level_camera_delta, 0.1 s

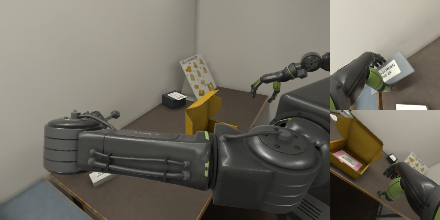R 425 381 820, -18 98 10, -84 -20 49, 55, tips 15 12 124, 21 81 125, 3 82 126, -13 82 121, -27 84 109. L -349 481 640, -22 96 15, 77 27 -58, 77, tips 15 -2 124, 21 -94 126, 4 -95 126, -13 -91 121, -28 -91 109. Base. Camera 1396, -2 46 89, 100 4 0

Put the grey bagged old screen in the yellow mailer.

R500500501500500500501t500499500i500500500m500500500r500500500l500500500 L501501500500500500485t500482500i500510501m500507500r500501500 B500500500
